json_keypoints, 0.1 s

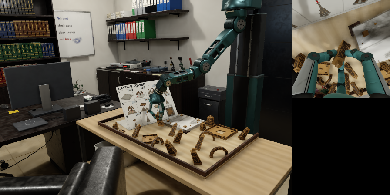R 576 -223 95, -2 9 -100, -57 82 8, 27, tips 0 -21 152, 17 10 151, -21 12 152. Base. Camera 1526 736 594, -64 -72 -26, -74 67 -4
{"arm": {"points": [578.2, -234.2, 214.4, 589.6, -242.4, 93.0, 562.9, -204.2, 96.9], "thumb": [0.0, -21.2, 151.7], "index": [17.2, 9.9, 151.3], "middle": [-20.8, 12.0, 152.1]}, "base": [0.0, 0.0, 0.000]}

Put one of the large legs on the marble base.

{"arm": {"points": [578.3, -234.3, 221.3, 585.3, -236.3, 100.4, 567.1, -210.3, 103.2], "thumb": [0.0, -6.7, 145.2], "index": [2.2, 1.4, 142.8], "middle": [-0.8, -0.5, 141.6]}, "base": [-0.3, 0.0, 0.000]}
